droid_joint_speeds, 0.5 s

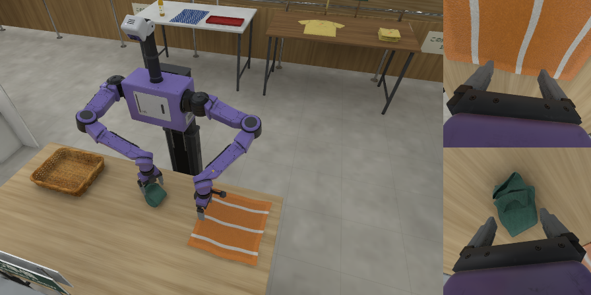R joints 89 0 71 87 -66 -84 52, 401 99 867, 0 0 -100, -86 50 0, 92. L joints 79 83 81 110 -74 -84 -34, 425 406 860, 0 0 -100, 100 5 0, 94. Torso joints 782. Base. Camera 1100 763 2010, -67 -26 -70, -36 93 -1

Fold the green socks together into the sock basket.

[-0.19, -0.07, -0.06, -0.20, -0.14, 0.09, -0.12, 0.02, 0.00, 0.00, 0.00, 0.00, 0.00, 0.00, 0.00, 0.00, 0.000, 0.000, 0.000, 0.000]
